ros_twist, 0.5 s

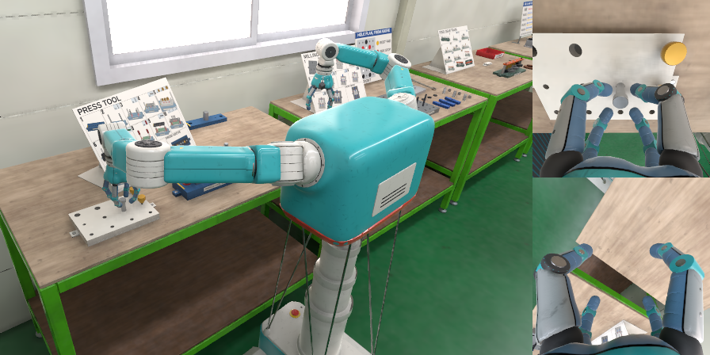R 394 -294 215, -1 -1 -100, 99 -13 -1, 94, tips 0 -53 123, 53 0 123, 0 54 123, -54 0 123. L 471 505 65, 0 -1 -100, 67 -74 0, 36, tips 0 25 123, 24 0 123, 0 -25 123, -25 0 123. Base. Camera -527 927 801, 59 -61 -53, -69 -72 7

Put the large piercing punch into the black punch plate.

right_twist: {linear: {x: 0.000, y: 0.000, z: 0.000}, angular: {x: 0.00, y: 0.00, z: 0.00}}
right_gripper: {position: 0.093}
right_thumb: {thumb_x: 0.000, thumb_y: 0.000, thumb_z: 0.000}
right_index: {index_x: 0.000, index_y: 0.000, index_z: 0.000}
right_middle: {middle_x: 0.000, middle_y: 0.000, middle_z: 0.000}
right_ring: {ring_x: 0.000, ring_y: 0.000, ring_z: 0.000}
left_twist: {linear: {x: 0.000, y: 0.001, z: 0.000}, angular: {x: 0.00, y: 0.00, z: 0.00}}
left_gripper: {position: 0.020}
left_thumb: {thumb_x: 0.000, thumb_y: -0.013, thumb_z: 0.000}
left_index: {index_x: -0.012, index_y: 0.000, index_z: 0.000}
left_middle: {middle_x: 0.000, middle_y: 0.014, middle_z: 0.000}
left_ring: {ring_x: 0.014, ring_y: 0.000, ring_z: 0.000}
cmd_vel: {linear: {x: 0.000, y: 0.000}, angular: {z: 0.000}}
